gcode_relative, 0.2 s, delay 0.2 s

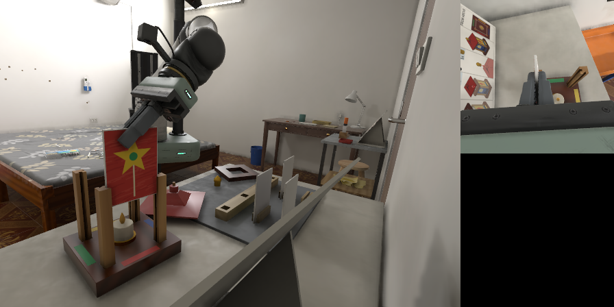R 732 -131 238, 28 -66 -69, -92 -39 1, 3. Base. Camera 1138 -149 320, -87 44 -25, 43 90 7

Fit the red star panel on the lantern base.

G91 G1 X0.4 Y-0.4 Z-31.4 A0.4 B-0.2 C0.0 S0.0
